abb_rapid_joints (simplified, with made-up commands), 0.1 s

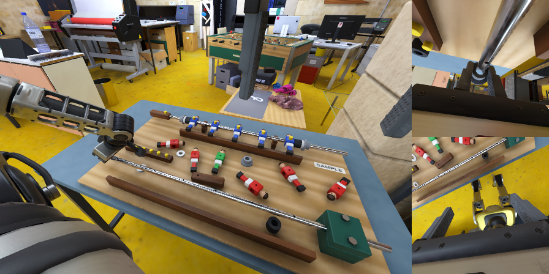R joints 139 8 -88 91 -41 97 -94, 277 37 417, 0 0 -100, 0 -100 0, 110. L joints -11 104 -26 117 56 -79 -38, 261 562 65, -13 62 -78, -98 -21 -1, 27. Torso joints 398. Base. Head 33 39. Camera 112 46 482, 65 42 -63, 54 -84 0
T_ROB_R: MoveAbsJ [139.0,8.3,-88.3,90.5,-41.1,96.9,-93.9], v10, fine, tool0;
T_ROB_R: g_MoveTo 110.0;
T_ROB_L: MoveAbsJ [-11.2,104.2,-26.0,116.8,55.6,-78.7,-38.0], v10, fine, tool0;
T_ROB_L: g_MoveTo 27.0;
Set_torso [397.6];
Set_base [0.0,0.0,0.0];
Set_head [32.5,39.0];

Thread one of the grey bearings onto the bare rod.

T_ROB_L: MoveAbsJ [-11.2,103.9,-25.5,117.0,55.6,-79.3,-38.0], v20, fine, tool0;
T_ROB_L: g_MoveTo 0.3;
Set_base [0.1,0.0,0.0];
Set_head [32.6,38.9];
